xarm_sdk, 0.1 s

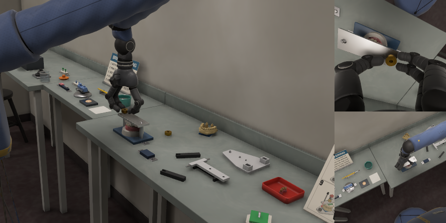R 612 -42 900, 0 0 -100, -39 92 0, 29, tips 0 -27 158, 15 26 159, -15 25 160. Camera -22 -1300 1413, 52 78 -34, 84 -54 4
arm.set_servo_cartesian([612.3, -41.5, 899.8, -179.7, 0.2, -157.1])
arm.set_gripper_position(164)
arm.move_thumb(0.0, -26.6, 158.0)
arm.move_index(15.2, 25.5, 159.5)
arm.move_middle(-15.2, 25.1, 159.9)

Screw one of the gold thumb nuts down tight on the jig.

arm.set_servo_cartesian([614.0, -41.2, 900.1, -179.9, 0.2, -134.8])
arm.move_thumb(0.0, -26.6, 158.1)
arm.move_index(15.2, 24.8, 159.3)
arm.move_middle(-15.2, 25.0, 159.8)
